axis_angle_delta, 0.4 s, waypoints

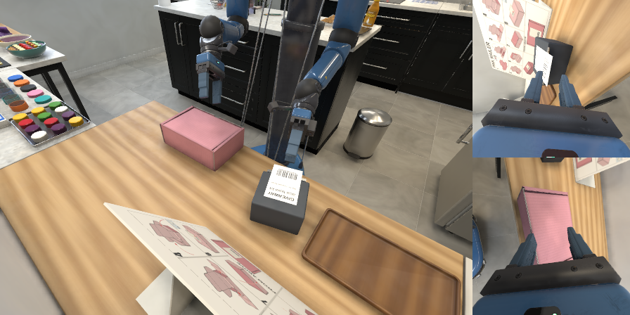R 452 -19 948, 55 43 -72, 79 1 61, 62. L 472 293 888, 86 28 -42, -40 -13 -91, 34. Base. Camera 926 447 1293, -59 -44 -68, -61 79 2

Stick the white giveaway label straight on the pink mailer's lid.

right position: -0.1 0.0 0.1; rotation: 0.23 -0.97 0.04 0.1; gripper: 6.3
left position: 4.1 1.6 0.2; rotation: -0.02 -0.11 0.99 0.5
base: 0.0 0.0 0.0
